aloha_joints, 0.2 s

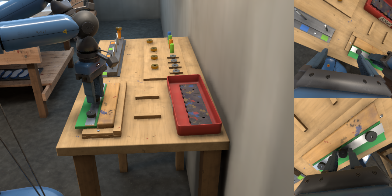R joints -41 31 60 0 -90 -134, 482 138 50, 0 0 -100, -8 -100 0, 35. L joints 14 -19 132 0 -91 -158, 380 292 127, 36 10 -93, 57 -81 14, 94. Torso joints 797. Base. Camera 928 -584 492, -31 82 -48, 94 33 -4
[0.247, -0.328, 2.297, -0.003, -1.582, -2.749, 1.00, -0.720, 0.536, 1.042, 0.004, -1.576, -2.342, 0.37, 0.797, 0.000, 0.000, 0.000]

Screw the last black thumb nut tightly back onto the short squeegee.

[0.247, -0.328, 2.297, -0.003, -1.582, -2.749, 1.00, -0.720, 0.538, 1.037, 0.005, -1.576, -2.709, 0.00, 0.797, 0.000, 0.000, 0.000]
